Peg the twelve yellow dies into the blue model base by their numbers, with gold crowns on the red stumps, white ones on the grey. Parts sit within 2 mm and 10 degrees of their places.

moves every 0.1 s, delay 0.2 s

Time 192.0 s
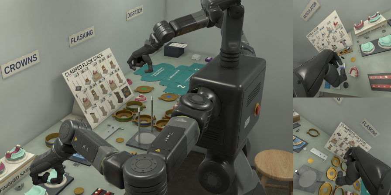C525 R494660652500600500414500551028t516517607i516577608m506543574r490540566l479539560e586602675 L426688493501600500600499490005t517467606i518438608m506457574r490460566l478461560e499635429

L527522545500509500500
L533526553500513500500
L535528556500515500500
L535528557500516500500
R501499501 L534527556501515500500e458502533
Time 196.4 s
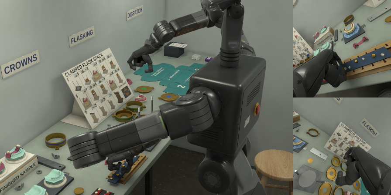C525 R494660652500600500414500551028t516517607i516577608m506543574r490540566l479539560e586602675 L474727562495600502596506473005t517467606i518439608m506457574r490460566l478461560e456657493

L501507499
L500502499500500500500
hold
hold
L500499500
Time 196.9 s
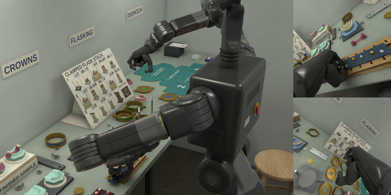C525 R494660652500600500414500551028t516517607i516577608m506543574r490540566l479539560e586602675 L474731562495600501596505473005t517467606i518439608m506457574r490460566l478461560e457659493

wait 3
L501499499
Lt500498500i500503500
Lt500495500i500505500
Li501505500
Li501505500
Li501505499
Lt500502500i500502499m500500499r500500499l501500499
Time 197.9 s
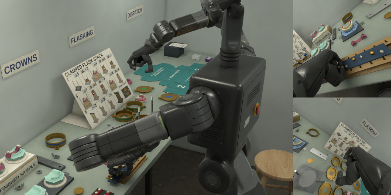C525 R494660652500600500414500551028t516517607i516577608m506543574r490540566l479539560e586602675 L474731562495600501596505473000t517464606i518442608m506457574r490460566l478461560e457659493

Lm500500498r500500498l501500498
L500500499t501501499i500500499m500500497r500500497
L500501499t500498499i500502499l500500498
Lm500500498l500499498
Lr500500499
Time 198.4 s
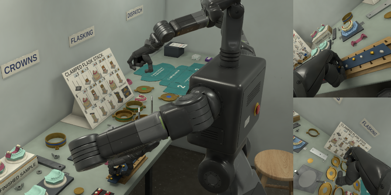C525 R494660652500600500414500551028t516517607i516577608m506543574r490540566l479539560e586602675 L474731562495600501596505473000t517465606i519445608m506457573r490460565l479461558e457659493

Li500501500
hold
Lt501499500
hold
hold
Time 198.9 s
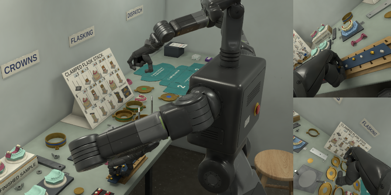C525 R494660652500600500414500551028t516517607i516577608m506543574r490540566l479539560e586602675 L474731562495600501596505473000t517465606i519445608m506457571r490460563l479460557e457659493

hold
L501498499
L501497499
L500495500
L500490500
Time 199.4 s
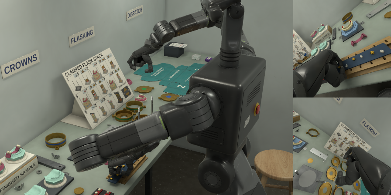C525 R494660652500600500414500551028t516517607i516577608m506543574r490540566l479539560e586602675 L474731562495600501596505473000t518465606i519445608m506457571r490460563l479460557e457659493

L498484502500499500500e497491503
L491477510500493500500e495489512
L483474522500486500500e495491525
L471479538500473501500e498501545
L463489549500463501500e505511561
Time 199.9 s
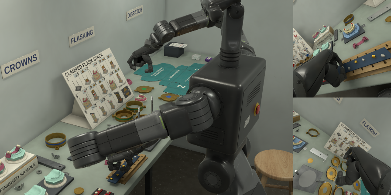C525 R494660652500600500414500551028t516517607i516577608m506543574r490540566l479539560e586602675 L473726563495600501597505476000t518465606i519445608m506457571r490460563l479460557e456656494

L460496555500457501500e509510569
L461497552500458501500e512497572
L465497547500462501500e514487568
L466496543500467502500e519489562
R501499498 L469498538500473501500e523496555
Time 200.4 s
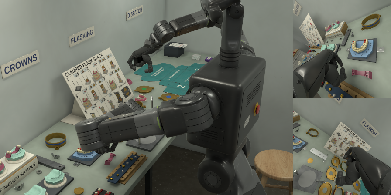C525 R494660653500600500414500551028t516517607i516577608m506543574r490540566l479539560e586602675 L456721586495600498594506533000t518465606i519445608m506457571r490460563l479460556e458658522

L473501531500482501500e524500545
L479504524501490501500
L488506513
L494506504
L498504498
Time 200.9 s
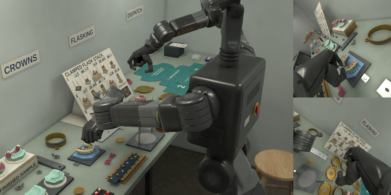C525 R494660653500600500414500551028t516517607i516577608m506543574r490540566l479539560e586602675 L443720604495600495573507568000t518465606i519445608m506457571r490460563l479460556e469655547

Lt500498499
L500499498500500500500
hold
hold
hold
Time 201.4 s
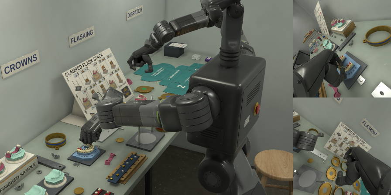C525 R494660653500600500414500551028t516517607i516577608m506543574r490540566l479539560e586602675 L441723605495600495573507568000t518464606i519445608m506457571r490460563l479460556e470656549

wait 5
L501499498
hold
hold
hold
L500500499500501500500
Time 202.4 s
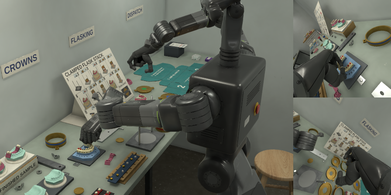C525 R494660653500600500414500551028t516517607i516577608m506543574r490540566l479539560e586602675 L441722605495600495573507568000t518464606i519445608m506457571r490460563l479460556e470656549

L501501499
L501502499500501501500
L501503499
hold
L500502499
L500502499
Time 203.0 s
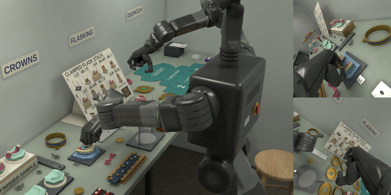C525 R494660653500600500414500551028t516517607i516577608m506543574r490540566l479539560e586602675 L441724605494600495574508567000t518464606i519445608m506457571r490460563l479460556e471657549

L501502499
L501501499
L501501498
L500500498
hold
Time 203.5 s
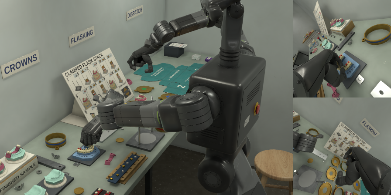C525 R494660653500600500414500551028t516517607i516577608m506543574r490540566l479539560e586602675 L441725606494600495574508567000t518464606i519445608m506457571r490460563l479460556e471657549

L500499499
hold
hold
hold
hold
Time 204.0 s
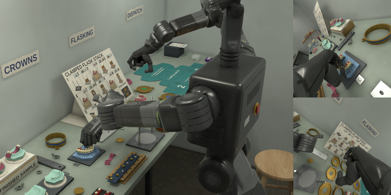C525 R494660653500600500414500551028t516517607i516577608m506543574r490540566l479539560e586602675 L441725606494600495574508567000t518464606i519445608m506457571r490460563l479460556e471657549

hold
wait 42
Lt499499500
Lt500499500
Lt500501500i500499500
hold
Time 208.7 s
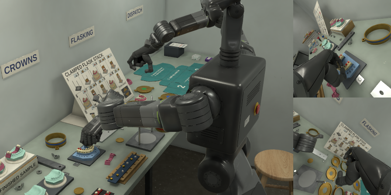C525 R494660653500600500414500551028t516517607i516577608m506543574r490540566l479539560e586602675 L441725606494600495574508567000t518464606i519445608m506457571r490460563l479460556e471657549

Lt501502500i500498500
Lt500503500i499497500
Lt500503500i499497500
Li500496500m500500501r500500501l500500501
Lt500500501i500497500m500500502r500500502l500500502
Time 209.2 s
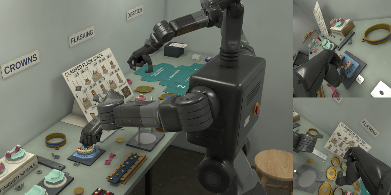C525 R494660653500600500414500551028t516517607i516577608m506543574r490540566l479539560e586602675 L441725605494600495574508567002t518467606i518442608m506457571r490460563l479460556e471657549

hold
Lm500500502r500500502
Lm500500502l500501501
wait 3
L501494498
L501488498
L506486490500502500500
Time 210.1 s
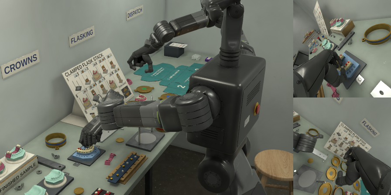C525 R494660653500600500414500551028t516517607i516577608m506543574r490540566l479539560e586602675 L441725605494600495574508567005t518468607i518439608m506457574r490460566l478461559e471657549

L515489478500504499500
L523494463501509499500
L529498454502516498500e474500449
L534502447501522497500e474491444
L539503442501525496500e478488443
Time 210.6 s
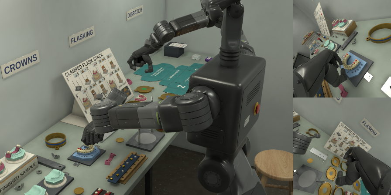C525 R494660653500600500414500551028t516517607i516577608m506543574r490540566l479539560e586602675 L446721599494600496578507563005t518468607i518439608m506457574r490460566l478461559e465656540

L541503440501526496500e484491442
L540504442500524496500e489494445
L536504448500520497500
L529504458500512498500
L521505470500506498500
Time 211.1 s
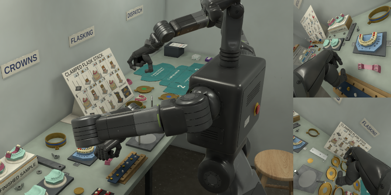C525 R494660653500600500414500551028t516517607i516577608m506543574r490540566l479539560e586602675 L464722572498600500596502528005t518468607i518439608m506457574r490460566l478461559e455653512

L510505484
L504505494
hold
hold
hold
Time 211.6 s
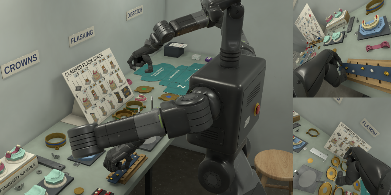C525 R494660652500600500414500551028t516517607i516577608m506543574r490540566l479539560e586602675 L473724559501600500599499516005t518468607i518439608m506457574r490460566l478461559e455654501

hold
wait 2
L500503500500503501500
L500507500500506501500
L500512500500506501500
L500514499500504500500
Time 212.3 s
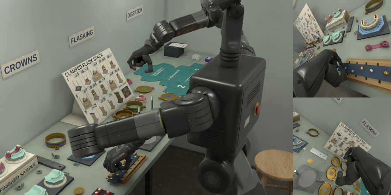C525 R494660653500600500414500551028t516517607i516577608m506543574r490540566l479539560e586602675 L472726559500600500599500514005t518468607i518439608m506457574r490460566l478461559e455654502

L501511499500502500500
L501506499e500500502
hold
L500500500
hold
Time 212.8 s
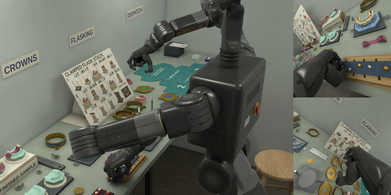C525 R494660653500600500414500551028t516517607i516577608m506543574r490540566l479539560e586602675 L472731559500600500600500509005t518468607i518439608m506457574r490460566l478461559e455656502

Lt500495500i501505500
hold
Li500505500
Li500505500
Lt500502499i500502499
Lt500501498i500502498m500500498r500500499l501500499
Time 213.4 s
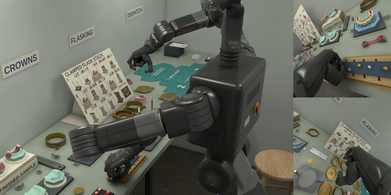C525 R494660653500600500414500551028t516517607i516577608m506543574r490540566l479539560e586602675 L472731560500600500600500509000t518464607i519443608m506457574r490460566l478461559e455656502

Lt500498498i500503498m500500497r500500497l501499498
hold
Lm500500497l500499498
Lt500498499r500499498
Ll500500499
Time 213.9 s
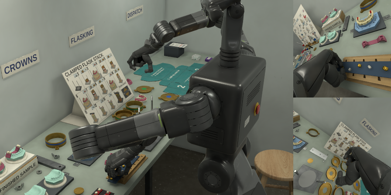C525 R494660653500600500414500551028t516517607i516577608m506543574r490540566l479539560e586602675 L472731560500600500600500509000t517465606i519445608m506457572r490460563l479460557e455656502

hold
L500497499
L500494499
L500489499
L499484501500499500500
L489478510500493500500
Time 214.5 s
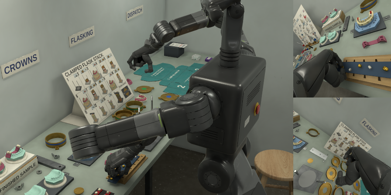C525 R494660653500600500414500551028t516517607i516577608m506543574r490540566l479539560e586602675 L472730560500600500600500509000t517465606i519445608m507457570r490459562l479460556e455655502

L477476521500486501500e496488516
L461481534500473501500e499494531
L453490543500462501500e504503544
L451496545500458501500e509509551
L455497542500461501500e512507552
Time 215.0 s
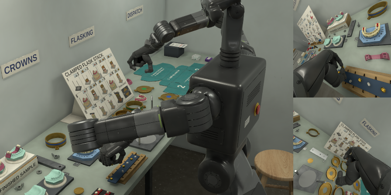C525 R494660652500600500414500551028t516517607i516577608m506543574r490540566l479539560e586602675 L464721567499600500596501527000t517465606i519445608m507457570r490459562l479460556e454652507

L459498537500465501500e515506550
L464497531500471501500e516502547
L467498527500475501500e519500546
L469498525501480501500e521499546
L471501524501486501500e525498546
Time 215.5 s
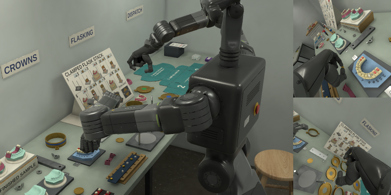C525 R494660653500600500414500551028t516517607i516577608m506543574r490540566l479539560e586602675 L443720587499600498562502579000t517465606i519445608m507457570r490459562l479460556e460655532

L476504519500493501500
L485505510
L494504502
hold
hold
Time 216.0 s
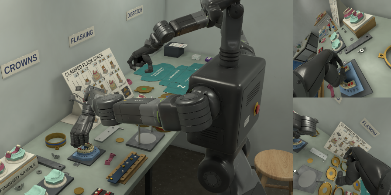C525 R494660653500600500414500551028t516517607i516577608m506543574r490540566l479539560e586602675 L431721598500600498543502590000t517465606i519445608m507457570r490459562l479460556e471654552

L500500498
hold
hold
hold
hold
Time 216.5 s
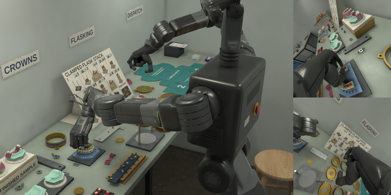C525 R494660653500600500414500551028t516517607i516577608m506543574r490540566l479539560e586602675 L430722598499600498544502590000t517465606i519445608m507457570r490459562l479460556e472654552

hold
L499500498501500500500
L499501498501499500500
L499502498
L500502499
L501502499
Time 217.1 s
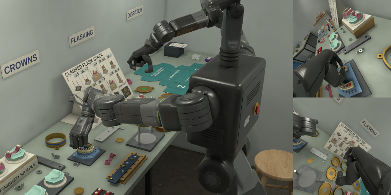C525 R494660653500600500414500551028t516517607i516577608m506543574r490540566l479539560e586602675 L430722598499600499544502590000t517465606i519445608m507457570r490459562l479460556e472655552

L501501498
L500501498
L500501498
L500501498
L500501498
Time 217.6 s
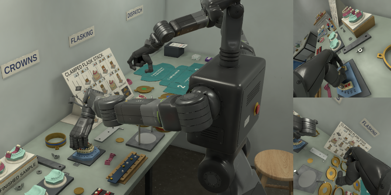C525 R494660653500600500414500551028t516517607i516577608m506543574r490540566l479539560e586602675 L430724598499600499543502590000t517465606i519445608m507457570r490459562l479460556e472655552

hold
L501500499
hold
hold
hold
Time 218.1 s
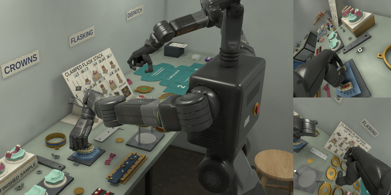C525 R494660653500600500414500551028t516517607i516577608m506543574r490540566l479539560e586602675 L430725598499600499543502590000t517465606i519445608m507457570r490459562l479460556e473656552

Lt500499500i500501500
Lt500501500i500501500
Li500499500
Lt500502500i500498500
Lt500503500i500497500
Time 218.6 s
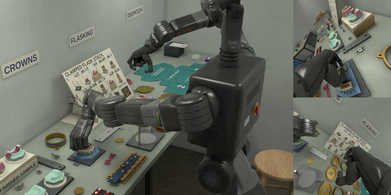C525 R494660653500600500414500551028t516517607i516577608m506543574r490540566l479539560e586602675 L430725598499600499543502590000t517466606i519445608m507457570r490459562l479460556e473656553

Lt500503500i499494500m500500501r500500501l500500501
Lt500501500m500500502r500500502l500500502
Lr500501503
Lt500499500m500500502r500500502
Lm500500502r500500502l500500501
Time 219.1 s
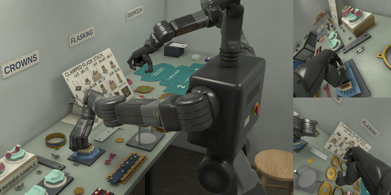C525 R494660653500600500414500551028t516517607i516577608m506543574r490540566l479539560e586602675 L430725598499600499543502590005t517468606i518439608m507457571r490459563l478460557e473656553

Lm500500502r500500502
Lm500500502
Ll500501501
hold
L501496498
L501491498l501500500
L504488494500501500500
L510488487500503500500
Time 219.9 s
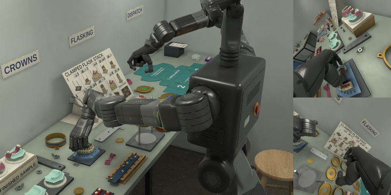C525 R494660653500600500414500551028t516517607i516577608m506543574r490540566l479539560e586602675 L430724598499600499543502590005t517468606i518438608m507457574r490460566l478461559e473656552

L517492478501508500500
L523496471501514499500e473500452
L526500467500519499500e476498450
L530501464500525499500
L534502460500531499500
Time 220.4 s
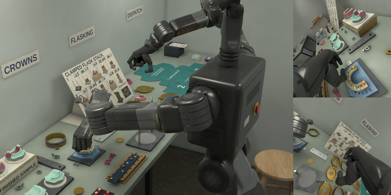C525 R494660653500600500414500551028t516517607i516577608m506543574r490540566l479539560e586602675 L437721589499600499555501584005t517468606i518438608m507457574r490460566l479461559e463655538

L538502456500535499500
L541503452500539499500e489491440
L542503451500538499500e493489442
L540502453500533499500e498491449
L534502461500524499500e501495460
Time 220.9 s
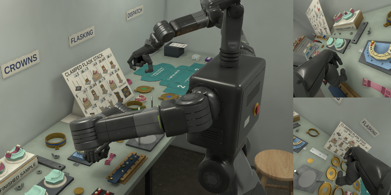C525 R494660653500600500414500551028t516517607i516577608m506543574r490540566l479539560e586602675 L453722569499600500591501542005t517468606i518438608m507457574r490460566l479461559e455653511

L526503470500513499500e502499472
L517504481500505499500e502502485
L509505490
L503504497
hold
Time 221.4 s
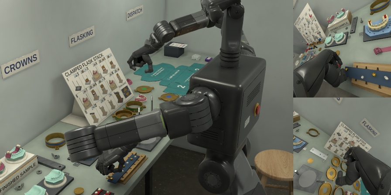C525 R494660652500600500414500551028t516517607i516577608m506543574r490540566l479539560e586602675 L467724553500600501599500514005t517468606i518438608m507457574r490460566l479461559e455651493

hold
L501500499
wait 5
L500502501
L500507502
L501511501499500501500
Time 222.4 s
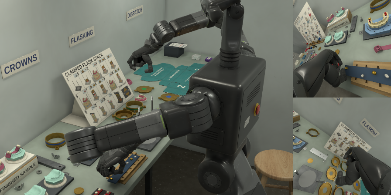C525 R494660653500600500414500551028t516517607i516577608m506543574r490540566l479539560e586602675 L467725553500600500599499515005t517468606i518438608m507457574r490460566l479461559e455652492

L501513500
L501510500
L500507500
hold
L500500499
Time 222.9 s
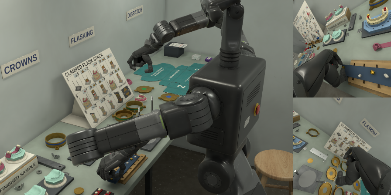C525 R494660653500600500414500551028t516517607i516577608m506543574r490540566l479539560e586602675 L467730554500600499599500515005t517468606i518438608m507457574r490460566l479461559e455655494

hold
Lt500495500i501506500
hold
hold
Li500506499
Lt500503500i500502499
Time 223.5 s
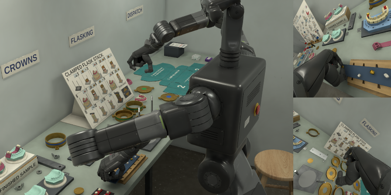C525 R494660653500600500414500551028t516517607i516577608m506543574r490540566l479539560e586602675 L467731554500600500599500515000t517464606i518442609m507457574r490460566l479461559e456655494

Lt500502499i500502498m500500498r500500498l500500499
Lt501499498i501503498m500500497r500500497l500500498
hold
Lm500500497r500500497l500500498
hold
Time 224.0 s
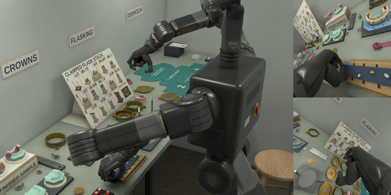C525 R494660653500600500414500551028t516517607i516577608m506543574r490540566l479539560e586602675 L467731554500600500599500515000t517466606i519445607m507457572r490460565l479461558e456655494

hold
Lt500498500l500499499
hold
L501500500
hold
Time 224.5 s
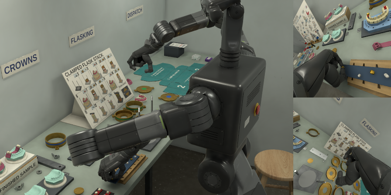C525 R494660653500600500414500551028t516517607i516577608m506543574r490540566l479539560e586602675 L467731554500600500599500515000t518465606i519445608m507457570r490460562l479460556e456655494

hold
hold
hold
L501497499
L501494499
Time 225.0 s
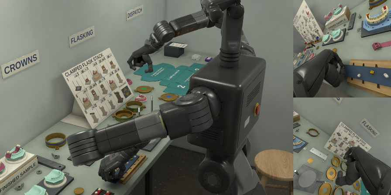C525 R494660653500600500414500551028t516517607i516577608m506543574r490540566l479539560e586602675 L467731554500600500599500515000t518465607i519445608m507457570r490460562l479460556e456655494

L500489500
L498485502500499500500e497490501
L491479511500494500500e496489510
L481476523500486500500e496491522
L469481538500472500500e498499540
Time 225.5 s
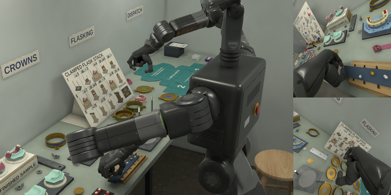C525 R494660652500600500414500551028t516517607i516577608m506543574r490540566l479539560e586602675 L466727554500600500599500516000t518466607i519445608m507457570r490460562l479460556e455653494

L461489549500460501500e503507557
L460495551500457501500e508510565
L464497548500459501500e511502564
L466497542500464501500e513497560
L470497536500469501500e516496554
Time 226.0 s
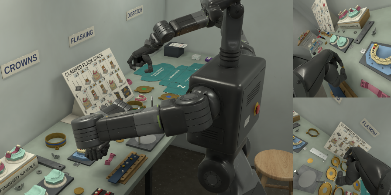C525 R494660653500600500414500551028t516517607i516577608m506543574r490540566l479539560e586602675 L450720575500600499577501564000t518466607i519445608m507457570r490460562l479460556e455653514

L473498531500474501500
L474498529501479501500
L476501527501486501500
L480503521501493501500
L489505511500498501500
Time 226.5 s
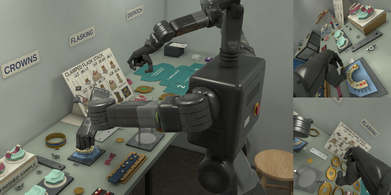C525 R494660653500600500414500551028t516517607i516577608m506543574r490540566l479539560e586602675 L437720593500600498539501592000t518466607i519445608m507457570r490460562l479460556e464653542

L495505502
hold
hold
hold
hold
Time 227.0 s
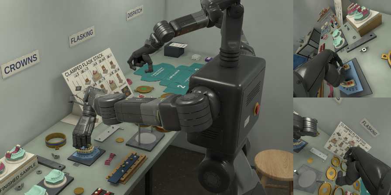C525 R494660653500600500414500551028t516517607i516577608m506543574r490540566l479539560e586602675 L433722598500600498536502593000t518466607i519445608m507457570r490460562l479460556e472654553

hold
hold
hold
hold
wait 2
L500499497
